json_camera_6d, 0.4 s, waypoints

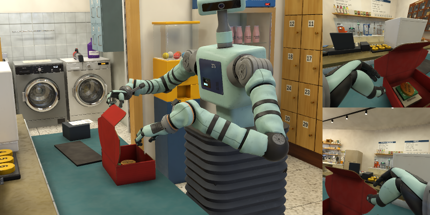R -198 -4 1711, 1 75 -66, -84 -35 -42, 14, tips 12 21 104, 13 58 106, 5 37 63. L -54 114 1397, -26 55 79, 92 -10 37, 24, tips 12 -21 105, 17 -58 105, 3 -58 106. Base. Camera 588, -2 -98 -21
{"right": {"position": [-0.198, -0.004, 1.711], "rotation": [0.546, -0.561, -0.622, -0.838, -0.354, -0.416], "gripper": 0.014, "thumb": [0.012, 0.021, 0.104], "index": [0.013, 0.058, 0.106], "middle": [0.005, 0.037, 0.063]}, "left": {"position": [-0.054, 0.114, 1.397], "rotation": [-0.283, -0.826, 0.487, 0.924, -0.099, 0.369], "gripper": 0.024, "thumb": [0.012, -0.021, 0.105], "index": [0.017, -0.058, 0.105], "middle": [0.003, -0.058, 0.106]}, "base": [0.000, 0.000, 0.000]}

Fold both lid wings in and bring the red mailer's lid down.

{"right": {"position": [-0.281, 0.019, 1.697], "rotation": [0.231, -0.623, -0.747, -0.924, 0.101, -0.370], "gripper": 0.014, "thumb": [0.013, 0.020, 0.104], "index": [0.013, 0.058, 0.105], "middle": [0.005, 0.037, 0.063]}, "left": {"position": [-0.132, 0.094, 1.347], "rotation": [-0.260, -0.872, 0.415, 0.925, -0.101, 0.367], "gripper": 0.024, "thumb": [0.012, -0.020, 0.105], "index": [0.017, -0.058, 0.105], "middle": [0.003, -0.058, 0.106]}, "base": [0.000, 0.000, 0.000]}
